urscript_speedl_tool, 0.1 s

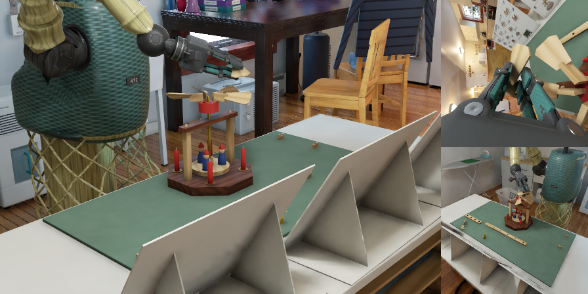R 29 380 1683, 91 37 17, -39 91 13, 20. Base. Camera 702, -1 34 94, 100 2 0

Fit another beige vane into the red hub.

speedl(in_tool([0.143, 0.041, -0.176, 0.73, -0.21, -0.46]), a=5)
rq_move(230)
set_base([0.000, 0.000, 0.00])
